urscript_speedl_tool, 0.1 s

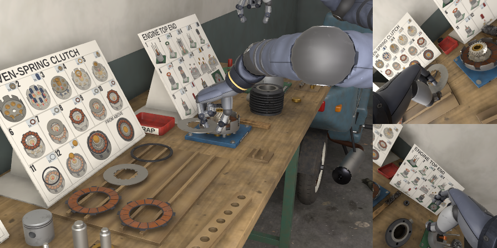R 212 239 1474, 0 100 0, -92 0 39, 54, tips 15 12 125, 24 81 126, 6 82 125, -10 40 66, -22 39 59. L 62 436 1067, -6 100 3, 89 7 -45, 9, tips 15 -29 124, 15 -61 125, 7 -45 62, -11 -42 56, -22 -42 51. Base. Camera 532, 0 37 93, 100 0 0

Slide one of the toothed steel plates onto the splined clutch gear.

speedl(in_tool([0.000, 0.000, 0.000, 0.00, 0.00, 0.00]), a=5) # right
rq_move(111) # right
set_thumb([0.000, 0.000, 0.000]) # right
set_index([0.000, 0.000, 0.000]) # right
set_middle([0.000, 0.000, 0.000]) # right
set_ring([0.000, 0.000, 0.000]) # right
set_little([0.000, 0.000, 0.000]) # right
speedl(in_tool([0.239, -0.027, -0.033, 0.08, 0.00, 0.20]), a=5) # left
rq_move(255) # left
set_thumb([0.000, 0.000, 0.000]) # left
set_index([0.000, 0.000, 0.000]) # left
set_middle([0.000, 0.000, 0.000]) # left
set_ring([0.000, 0.000, 0.000]) # left
set_little([0.000, 0.000, 0.000]) # left
set_base([0.000, 0.000, 0.00])
